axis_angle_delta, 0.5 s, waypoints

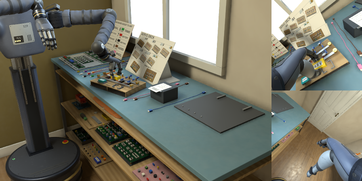R 434 73 1168, 0 0 -100, 100 0 0, 96, tips 15 -12 123, 21 106 124, 4 106 125, -13 107 122, -28 104 102. L 421 433 913, 0 0 -100, 28 -96 0, 26, tips 14 -26 124, 24 -67 126, 6 -68 125, -11 -43 56, -22 -42 51. Base. Camera 1962 -317 1544, -80 46 -40, 51 86 -5

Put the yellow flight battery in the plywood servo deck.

right position: 0.1 0.0 0.0; thumb: 0.0 0.0 0.0
left position: 1.0 0.3 -2.6; rotation: -0.06 0.05 1.00 0.7; gripper: 1.1; thumb: 0.3 -1.2 -0.3; index: -0.1 0.7 -0.1; middle: 0.0 0.5 -0.2; ring: 0.0 0.0 0.0; little: 0.1 0.1 0.1
base: 0.0 0.0 0.0
